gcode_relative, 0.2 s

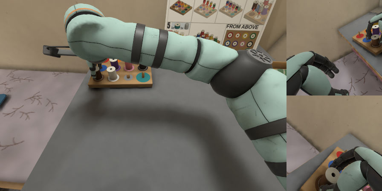R 607 171 55, -1 29 -96, 99 10 2, 36, tips 13 14 105, 17 63 105, 3 64 105. L 477 367 141, 0 -33 -95, -100 -3 1, 36, tips 13 -15 104, 18 -64 105, 3 -64 105. Base. Head 0 28. Camera 304 2 314, 60 0 -80, 0 -100 0

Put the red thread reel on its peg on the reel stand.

T1 G91 G1 X0.0 Y0.0 Z0.0 A0.0 B0.0 C0.0 S38.9
T1 M100 (thumb) -1.0 -0.3 0.0
T2 G91 G1 X0.0 Y0.0 Z0.0 A0.0 B0.0 C0.0 S36.8
